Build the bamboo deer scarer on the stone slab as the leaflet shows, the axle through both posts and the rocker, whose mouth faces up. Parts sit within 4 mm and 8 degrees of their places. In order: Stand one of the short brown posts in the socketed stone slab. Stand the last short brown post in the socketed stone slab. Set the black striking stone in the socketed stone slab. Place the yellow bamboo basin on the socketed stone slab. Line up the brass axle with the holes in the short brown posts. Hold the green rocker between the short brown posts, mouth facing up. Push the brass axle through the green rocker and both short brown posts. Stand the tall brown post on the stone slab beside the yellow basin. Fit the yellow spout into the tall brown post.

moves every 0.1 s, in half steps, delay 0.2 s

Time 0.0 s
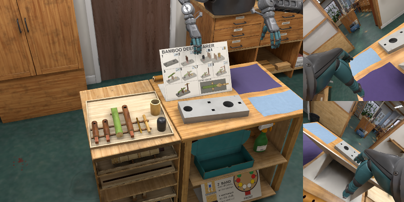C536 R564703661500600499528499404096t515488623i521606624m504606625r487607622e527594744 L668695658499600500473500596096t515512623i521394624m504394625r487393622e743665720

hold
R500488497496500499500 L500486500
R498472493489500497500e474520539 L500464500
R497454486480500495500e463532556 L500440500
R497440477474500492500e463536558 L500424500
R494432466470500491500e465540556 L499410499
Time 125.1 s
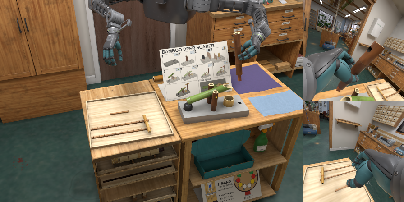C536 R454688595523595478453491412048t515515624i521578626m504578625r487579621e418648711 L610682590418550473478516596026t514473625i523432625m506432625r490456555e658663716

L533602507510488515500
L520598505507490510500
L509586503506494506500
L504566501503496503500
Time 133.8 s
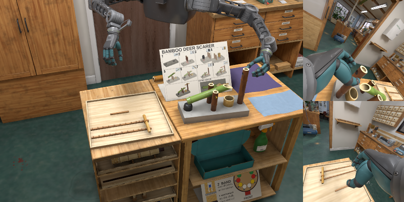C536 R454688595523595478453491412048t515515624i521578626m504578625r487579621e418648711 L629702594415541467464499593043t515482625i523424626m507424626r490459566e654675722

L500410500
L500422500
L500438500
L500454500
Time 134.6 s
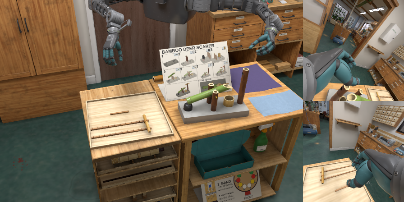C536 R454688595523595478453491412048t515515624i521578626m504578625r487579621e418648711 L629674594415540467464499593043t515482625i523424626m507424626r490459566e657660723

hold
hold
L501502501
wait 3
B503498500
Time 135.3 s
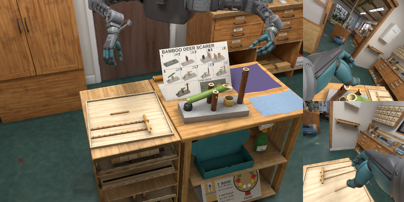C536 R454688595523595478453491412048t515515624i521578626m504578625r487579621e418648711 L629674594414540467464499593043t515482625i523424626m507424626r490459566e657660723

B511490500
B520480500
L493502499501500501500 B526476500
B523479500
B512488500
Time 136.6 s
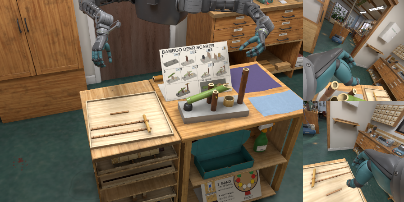C536 R441688591523595478453491412048t515515624i521578626m504578625r487579621e404648707 L615674590414540468464499593043t515482625i523424626m507424626r490459566e644660719

L493480499497506494500t500495500i500506500m500505500
L486460497496514490500m500506500
L472454492491520486500t500495500i500506500m500506500
L453462488490524482500t500495500i500504500m500505500
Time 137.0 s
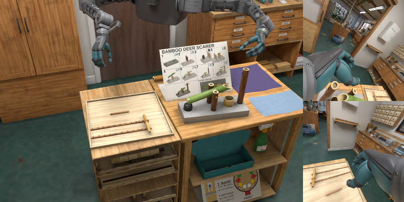C536 R441688591523595478453491412048t515515624i521578626m504578625r487579621e404648707 L615673590414541469466500594041t515481625i523425626m507425626r490459566e644660719

L435476487488526480500t500497499i500503499m500502499
L425492485487528479500t501490497i500506498m500505498r500500498
L416504483487530479500t500496499i500503499m500502499r500501500
L411514483488530478500t501491498i500504499m500505499r500500498
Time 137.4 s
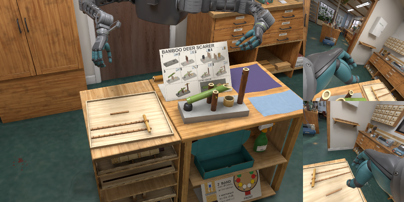C536 R441688591523595478453491412048t515515624i521578626m504578625r487579621e404648707 L606666588416550480482509598028t515475625i523432625m507432625r490459566e645659712

L408520483488528478500t501487497i499506499m499507498r500500497
L405526483487528479500t499504501i500497501m500498501r500500501
L402534483488528480500
L401538482488528480500t499511503
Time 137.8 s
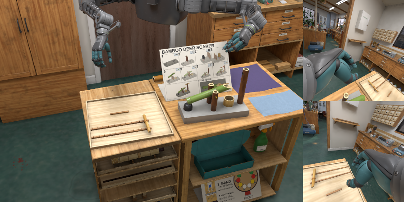C536 R441688591523595478453491412048t515515624i521578626m504578625r487579621e404648707 L588668585422562492506519598012t516465622i523438624m506438623r490459564e645658700

L401542482487528479500
L402546483488528478500
L404548484490528479500
L404550484488526480500
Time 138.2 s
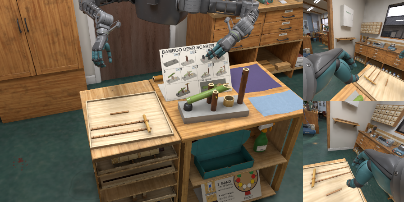C536 R441688591523595478453491412048t515515624i521578626m504578625r487579621e404648707 L567676582432573502529525592025t515473624i523433625m506433625r490460566e643656686

L405552483488526480500
L405556486488526480500
L406556484488526480500
L406558484488526480500
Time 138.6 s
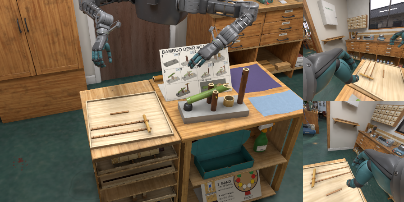C536 R441688591523595478453491412048t515515624i521578626m504578625r487579621e404648707 L547688579445583508551526582026t515474625i523433625m506433625r490460566e637654669

L409560484488524480500
L411562486488524480500
L412564487488524480500
L414568488488526480500e424502432
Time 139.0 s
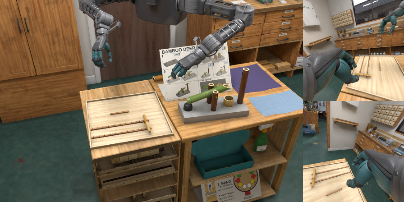C536 R441688591523595478453491412048t515515624i521578626m504578625r487579621e404648707 L528700576459591510569524569026t515474625i523433625m506433625r490460566e625653652

L415570487487526482500
L419570486488524483500
L422578488490524482500
L426580490488526480500
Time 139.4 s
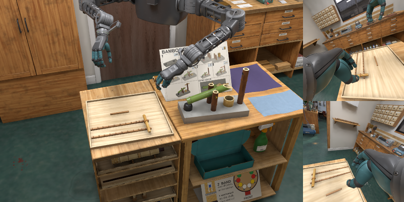C536 R441688591523595478453491412048t515515624i521578626m504578625r487579621e404648707 L508717572476597508585517550026t515474625i523433625m506433625r490460566e605656635

L431584491488526480500
L440588492488524480500e409528473
L455588495488522483500e418530481
L470578496491518486500
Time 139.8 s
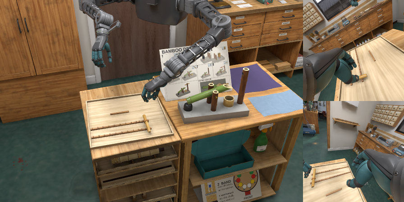C536 R441688591523595478453491412048t515515624i521578626m504578625r487579621e404648707 L495732570489599505593509535026t515474625i523433625m506433625r490460566e590660629

L487564499494510492500
L497548500497504497500
L501524499
L501508499
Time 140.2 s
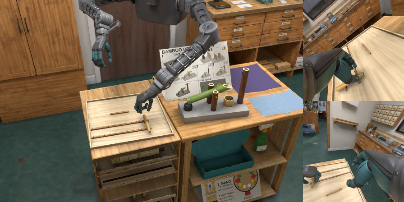C536 R441688591523595478453491412048t515515624i521578626m504578625r487579621e404648707 L488749569499600500598501522026t515474625i523433625m506433625r490460566e576667626

hold
hold
hold
L499514501499500499500
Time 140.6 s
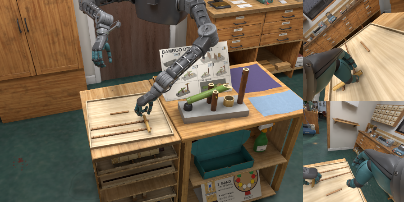C536 R441688591523595478453491412048t515515624i521578626m504578625r487579621e404648707 L488752569499600500598501521026t515474625i523433625m506433625r490460566e575669627

L496526501497498497500
L497532503
L499526501
L501516499
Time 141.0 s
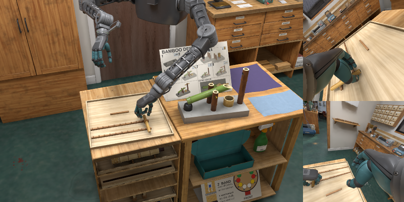C536 R441688591523595478453491412048t515515624i521578626m504578625r487579621e404648707 L488755570501600499597500522026t515474625i523433625m506433625r490460566e574670627

hold
hold
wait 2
Lt500493500i500504500m500505500
hold
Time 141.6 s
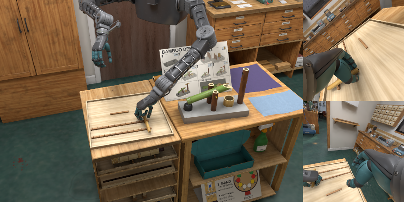C536 R441688591523595478453491412048t515515624i521578626m504578625r487579621e404648707 L488758569500600498597500522026t515474625i523433625m506433625r490460566e573672627

Li500504500m500505500
Lt500495500i500504500m500505500
Lt500495500i500504500m500505500
Lt500500499i500505500m499500500
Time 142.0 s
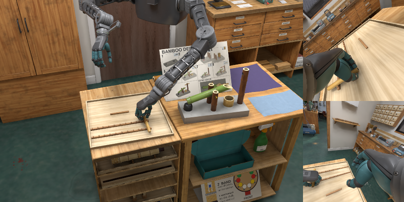C536 R441688591523595478453491412048t515515624i521578626m504578625r487579621e404648707 L488758569500600498597500522015t515467625i523437625m507438625r490460566e573672627

Lt500494498i500502499m499503498
Lt501486495i499504498m499506497r500500498
Lt503478493i499507497m500510496r500500497
Lt503478492i499509497m500511496
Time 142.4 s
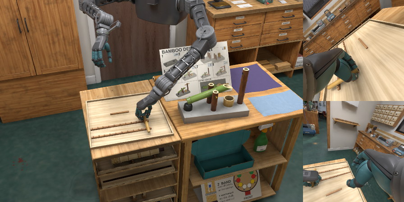C536 R441688591523595478453491412048t515515624i521578626m504578625r487579621e404648707 L488758570500600498597500522013t515467624i524440625m506439625r490460566e573672627

L501498499i499510496m500511495r500500497
L500484500r500500497
L500468500t501483494i498508497m499510496
L500454500t501486495i498506498m499508497r500500497e510468493
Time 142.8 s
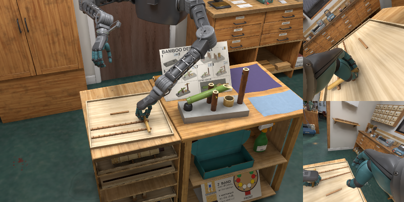C536 R441688591523595478453491412048t515515624i521578626m504578625r487579621e404648707 L488758569501600498597500522010t515465624i524439625m507439625r490460562e573672627

L500448500
L499452499i499507498r500499497
L500464500
L500478500
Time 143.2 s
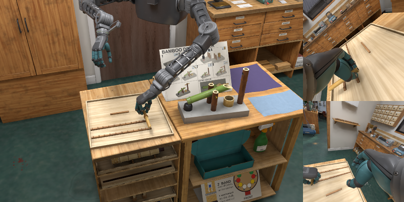C536 R441688591523595478453491412048t515515624i521578626m504578625r487579621e404647707 L488748569501600498597500522011t515465624i523439625m507439625r490460559e575667626

L500492500r500499499
hold
hold
L506492500501492499500r500499499
L516482501501484499500
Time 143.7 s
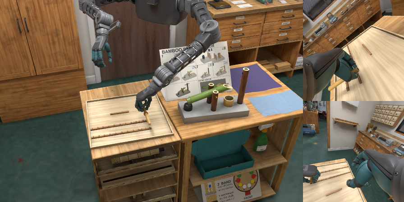C536 R441688591523595478453491412048t515515624i521578626m504578625r487579621e404648707 L488744569501600498597500522011t515465624i523439625m507439625r490458557e577664626

L533470504503476497500
L551464508504470499500t501485495m499509496
L567456509506466497500
Re501500499 L578452512506466497500t501482494i499508498m499510496e571450522
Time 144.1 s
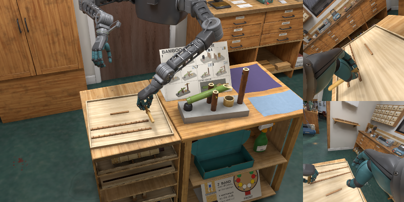C536 R441688591523595478453491412048t515515624i521578626m504578625r487579621e404647707 L491741570502600500595498532011t515465624i523439625m507439625r490457556e581660626

L585450513504464496500t501480493i499510497m499511495
L589452514504464496500
L589452514507464496500t502480492
L592454514507464496500m500511495
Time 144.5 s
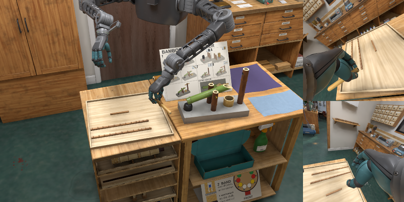C536 R441688591523595478453491412048t515515624i521578626m504578625r487579621e404648707 L507731572503600503584496555011t515465624i524439625m506439625r490457556e596650631

L594454513504464496500
L594454513504464496500
L592454514506464494500
L592456514506466494500
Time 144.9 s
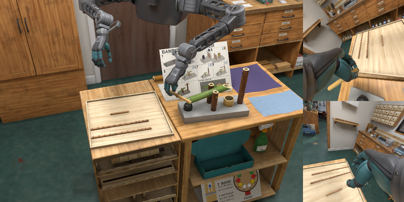C536 R441688591523595478453491412048t515515624i521578626m504578625r487579621e404647707 L527721575504600508566492574010t515465624i524439625m506439625r490457556e613648641

L594456513504466496500
L595458514504464496500
L592460514506464494500
L591462513507464496500
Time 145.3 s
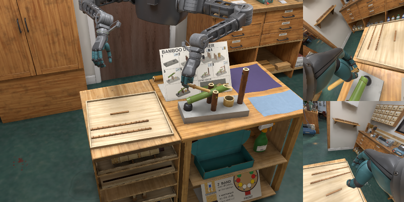C536 R441688591523595478453491412048t515515624i521578626m504578625r487579621e404648707 L546712579504599512545488589010t515465624i524439625m506439625r490457556e625651652

L588464513506464494500
L585466513504464496500
L578472512504464496500
L569480509506464494500
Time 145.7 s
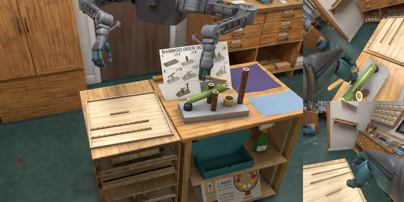C536 R441688591523595478453491412048t515515624i521578626m504578625r487579621e404648707 L566704582503599516519483597010t515465624i524439625m506439625r490457556e633656663

L551494505506468494500e506512514
L533510504503476497500
L518524501501486499500t501483494i498509497m499510496
L511534503t501486496i498507498m499508497
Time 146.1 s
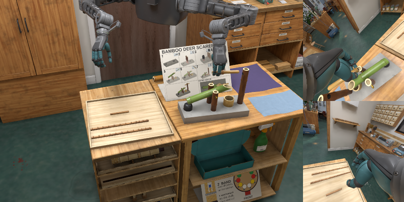C536 R441688591523595478453491412048t515515624i521578626m504578625r487579621e404647707 L580699584501598520493480598010t515465624i524439625m506439625r490457556e636658669

L504522501
L500510500m500508496
hold
hold
